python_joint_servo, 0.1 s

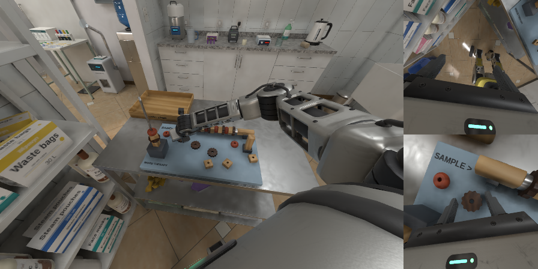R joints 73 30 -105 82 -137 52 75, 572 -143 42, 53 0 -85, 1 -100 0, 63. L joints -6 124 35 120 133 -93 44, 299 271 421, 0 0 -100, 0 -100 0, 110. Torso joints 452. Head -26 47. Camera 112 -35 546, 62 -30 -73, -44 -90 0
right.servo_j([1.276, 0.515, -1.833, 1.434, -2.388, 0.909, 1.313])
right.gripper.move(0.063)
left.servo_j([-0.098, 2.171, 0.612, 2.103, 2.324, -1.624, 0.775])
left.gripper.move(0.110)
torso.move(0.452)
head.move(-0.456, 0.812)

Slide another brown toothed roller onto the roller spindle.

right.servo_j([1.276, 0.516, -1.833, 1.434, -2.388, 0.909, 1.312])
right.gripper.move(0.035)
